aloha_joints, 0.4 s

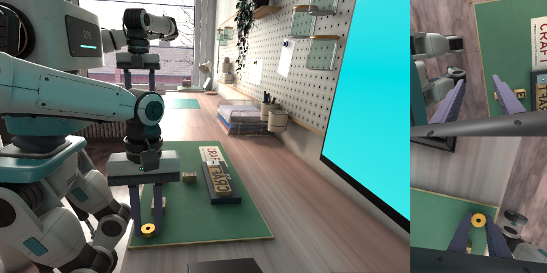R joints 74 71 -96 118 -105 74 -50, 365 -320 762, 0 0 -100, -99 -17 0, 28. L joints 105 21 -89 126 -75 87 19, 281 41 950, 0 0 -100, 100 9 0, 58. Torso joints 319. Base. Camera 458 -713 1104, 5 94 -32, 100 -4 4
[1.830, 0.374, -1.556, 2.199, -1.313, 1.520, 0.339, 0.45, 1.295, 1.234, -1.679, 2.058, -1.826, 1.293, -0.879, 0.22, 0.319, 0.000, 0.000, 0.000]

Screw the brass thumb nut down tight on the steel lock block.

[1.830, 0.375, -1.556, 2.200, -1.313, 1.520, 0.340, 0.45, 1.317, 1.245, -1.661, 2.074, -1.802, 1.324, -0.887, 0.17, 0.319, 0.000, 0.000, 0.000]
